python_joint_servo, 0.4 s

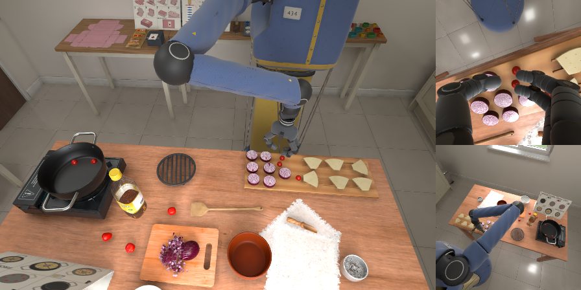R joints 87 19 -117 128 -70 -20 125, 471 -21 63, 2 0 -100, 33 95 1, 24, tips 0 -24 159, 15 22 160, -15 22 160. Torso joints 908. Base. Camera 1222 -150 970, -63 -13 -77, -17 98 -3
arm.servo_j([1.525, 0.339, -2.034, 2.240, -1.219, -0.348, 2.186])
arm.gripper.move(0.024)
arm.move_thumb(0.000, -0.024, 0.159)
arm.move_index(0.015, 0.022, 0.160)
arm.move_middle(-0.015, 0.022, 0.160)
torso.move(0.908)
base.move(0.000, 0.000, 0.000)

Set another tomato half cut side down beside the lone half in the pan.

arm.servo_j([1.518, 0.290, -2.026, 2.205, -1.219, -0.335, 2.258])
arm.gripper.move(0.025)
arm.move_thumb(0.000, -0.025, 0.159)
arm.move_index(0.015, 0.023, 0.160)
